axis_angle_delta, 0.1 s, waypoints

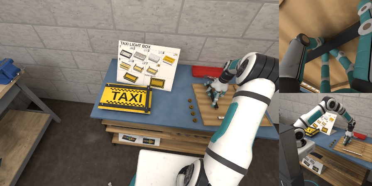R 642 -234 27, -1 1 -100, 14 -99 -1, 18, tips 0 -19 146, 90 -29 145, 9 13 146, -10 13 146, -89 -29 145. Base. Head 8 53. Camera 17 196 796, 59 8 -80, 14 -99 0

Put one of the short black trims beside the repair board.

position: -0.1 0.0 0.0; rotation: -0.30 -0.94 0.16 0.2; gripper: 0.3; thumb: 0.0 0.5 -0.3; index: 0.0 0.0 0.0; middle: 0.0 -0.3 -0.2; ring: 0.1 -0.4 -0.1; little: -0.1 -0.1 0.0
base: 0.0 0.0 0.0
head: -0.1 0.0
